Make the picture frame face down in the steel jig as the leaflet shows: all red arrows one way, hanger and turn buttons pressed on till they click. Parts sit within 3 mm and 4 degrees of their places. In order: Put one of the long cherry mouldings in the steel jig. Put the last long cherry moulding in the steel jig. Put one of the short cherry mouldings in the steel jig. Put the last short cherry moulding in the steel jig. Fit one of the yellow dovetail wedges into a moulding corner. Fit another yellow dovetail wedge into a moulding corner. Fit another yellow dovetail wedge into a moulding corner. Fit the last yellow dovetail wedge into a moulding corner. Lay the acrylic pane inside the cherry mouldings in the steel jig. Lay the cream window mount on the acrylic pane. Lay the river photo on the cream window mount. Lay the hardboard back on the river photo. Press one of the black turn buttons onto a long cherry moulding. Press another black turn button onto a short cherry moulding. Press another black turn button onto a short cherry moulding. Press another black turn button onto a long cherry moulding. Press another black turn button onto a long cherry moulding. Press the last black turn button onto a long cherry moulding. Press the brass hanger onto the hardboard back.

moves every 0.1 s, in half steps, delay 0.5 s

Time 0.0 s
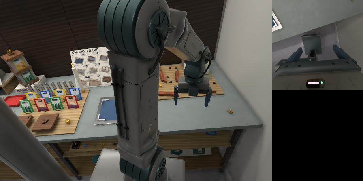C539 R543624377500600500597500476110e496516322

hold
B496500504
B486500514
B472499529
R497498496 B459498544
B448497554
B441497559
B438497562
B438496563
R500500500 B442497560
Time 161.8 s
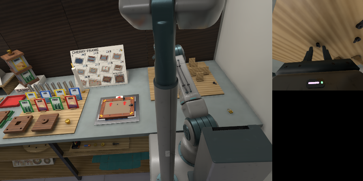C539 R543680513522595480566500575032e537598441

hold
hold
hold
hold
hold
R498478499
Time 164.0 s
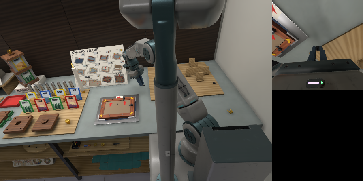C539 R486669478525595485554499584012e510576418

R386502428500492500500
R391506428497492501500
R397508434499492502500
R417512446500494500500
R441514461500494500500
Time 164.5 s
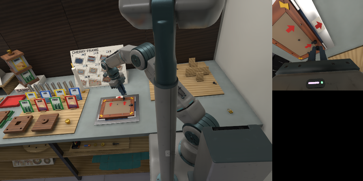C539 R455669459526596487547499589012e497579410

R468516479
R488512494
R498508499
R500504500
hold
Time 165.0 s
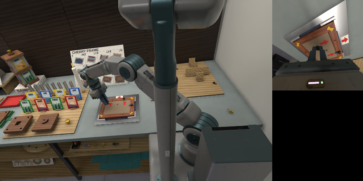C539 R431672444528595488541500591012e484588404

hold
hold
hold
hold
hold
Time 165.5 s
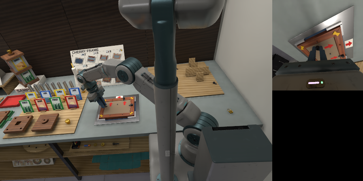C539 R429674443527595488540500592012e482589404

hold
R488502505
R478504509
R480506508
R491504504501500503500
R497502501
R500504500
R500506500
R502506501
R500506500
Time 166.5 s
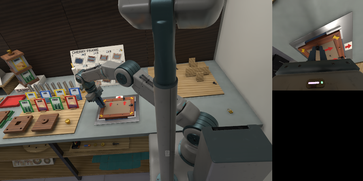C539 R425675444527596488540500592012e480593405

R500506500
R500504500
hold
hold
R500504500
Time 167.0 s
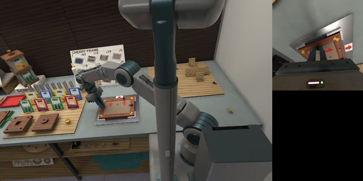C539 R425676444526596488540500592012e480594405

R500508500
R500510500
R500508500
hold
R500508500
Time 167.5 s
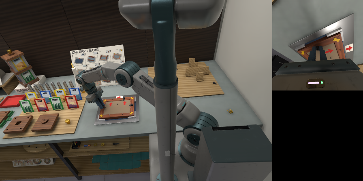C539 R425677444526596488540500592012e480594406

hold
hold
R500500500
R500496500
R500494500
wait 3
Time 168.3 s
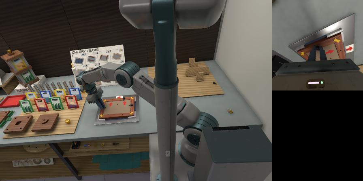C539 R425678444526596488540500592012e480595406

hold
R500502500
R500504500500500500516
hold
hold
hold
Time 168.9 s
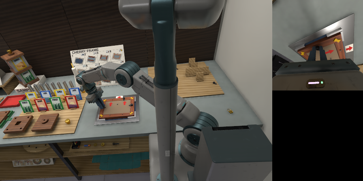C539 R425677444526596488540500592012e480594406

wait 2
R506482501500500500504
R519466503500502500500
R555462510500506500500
R596474520500512500500
R621484526502514501500e569420497
R632490527502516501500e573426495
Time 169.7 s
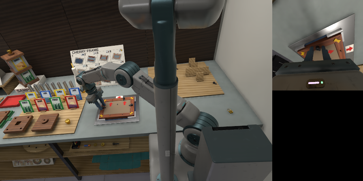C539 R425678444526596488540500592028e480594406

R633494526500516500500e572438499
R634496528499516502500e572448501
R636498529500516500500
R637498527500516500500
R635500526500516500500
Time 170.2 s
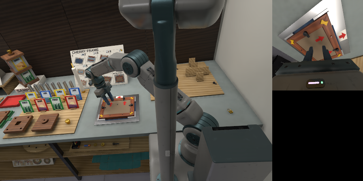C539 R447671449525596487548500588032e495576405

R634500528500516500500
R634498528500516500500
R636498529500516500500
R637498527501516498500
R634500528501516498500
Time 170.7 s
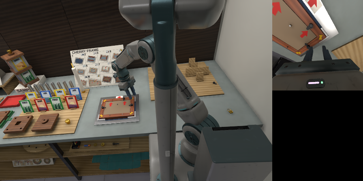C539 R483670455521596483561500579032e514564405

R634500528498516499500
R637500527498516499500
R635500526500514500500
R635500526501514498500
R636500529501516498500e542514528
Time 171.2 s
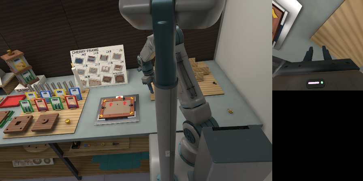C539 R519670462518596481572500569032e529560407

R636500529498516499500
R634500528498516499500
R635500526499516497500
R635500526501516498500
R635502526501516498500
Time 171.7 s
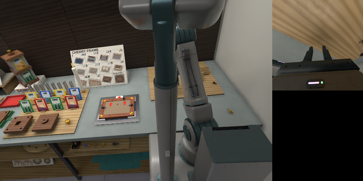C539 R555670469516596478581500558032e542562413

R631506525498516499500
R622508525498514499500
R597512521501510498500
R570514513501508498500
R538514506
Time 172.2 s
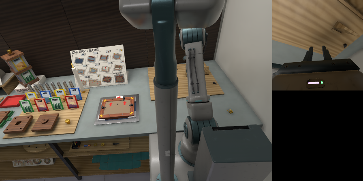C539 R591670476513596475589500545032e557570422

R516512504
R504508502
R500504500
hold
hold
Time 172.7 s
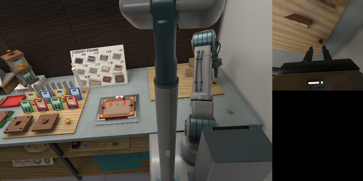C539 R618673480510596472593500536032e570581429

hold
R500518500
R498534499
R498540499
R500532500
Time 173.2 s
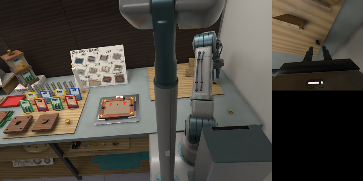C539 R619674481511596473593500536032e570581429

R500518500
hold
hold
R500498500500502500468
hold
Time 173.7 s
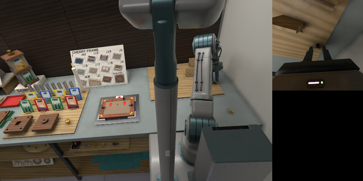C539 R618681481511596472593500536032e571584431

R500500500500500500500
hold
hold
hold
R498480499
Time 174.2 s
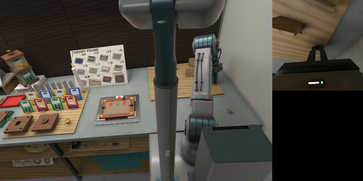C539 R618682481510596472594500535012e571585431

R490460497500496500500
R459448488503484504500
R423450479503472508500
R396460471504462509500
R381476466504456509500e444432442
R375488463504452509500e444440442
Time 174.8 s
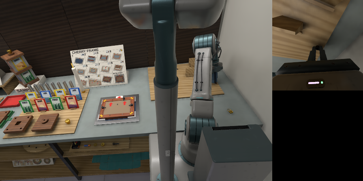C539 R618678480511596473593500536012e570582430

R373494462506452510500
R373498462504452509500
R373498462504452509500
R372500464505452507500
R372500464506452505500
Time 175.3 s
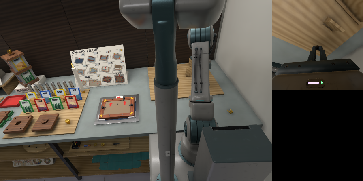C539 R591670473512597481575504567012e557564416

R372500464504452505500
R372498464504452505500
R373498462505452503500
R373500462506452501500
R373500462504452500500
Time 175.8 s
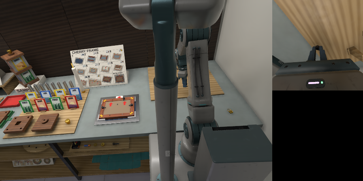C539 R556670464512599492538503593012e547554402

R372500464504450500500
R372500464505450498500
R373500462506452496500
R373500462506452496500
R373500462505452496500
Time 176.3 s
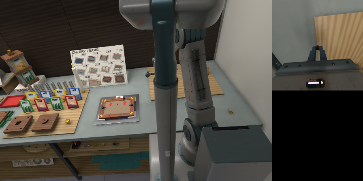C539 R522669454512599502494499600012e538551394

R372500464505452496500
R373502462505452494500e438518498
R373502462506452492500
R373502462506452492500
R381506466505456491500
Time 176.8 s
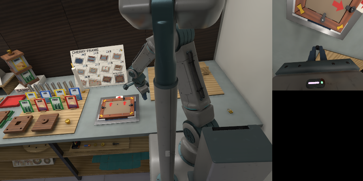C539 R488669445513598512450495586012e526552392

R391508467505460491500
R413512473504468493500
R441514483505476496500
R471514492
R488512496501496498500
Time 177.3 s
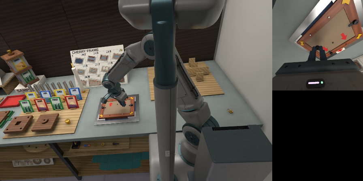C539 R455670435513597522418498557012e509559393

R496508498500498500500
hold
hold
R502500501
hold
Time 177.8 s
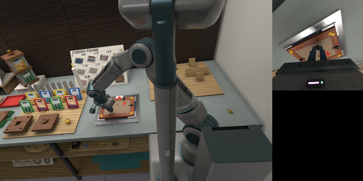C539 R440673431512595527409500541012e500565394

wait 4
R495500488
R491500478
R491502478
R496504487
R500506496
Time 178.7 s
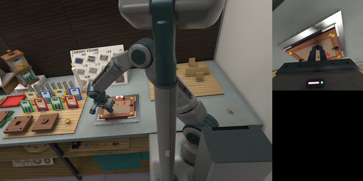C539 R440674431512595527408500540012e500565394

R501504498
R500504500
R500504500
R500506500
R500506500
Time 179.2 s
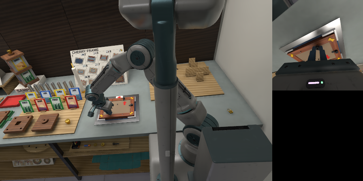C539 R439675427512595527408500540012e498565392

R500504500
hold
hold
R500506500
R500510500
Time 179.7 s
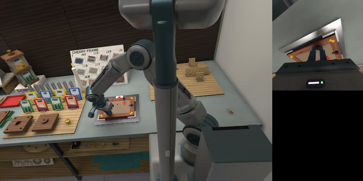C539 R439676427512595527408500540012e498566393

R500510500
R500508500
hold
R500508500
hold
hold
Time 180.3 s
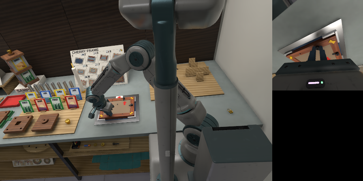C539 R439677427512595528408500540012e497566393

R500500500
R500496500
R500494500
hold
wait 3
R500502500
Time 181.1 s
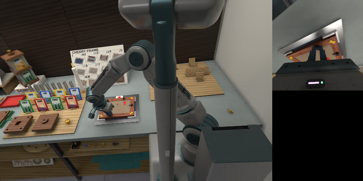C539 R439677427512595527408500540012e497566393

R500504500500500500516
hold
hold
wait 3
R504482505500500500504
R513466514500502500500
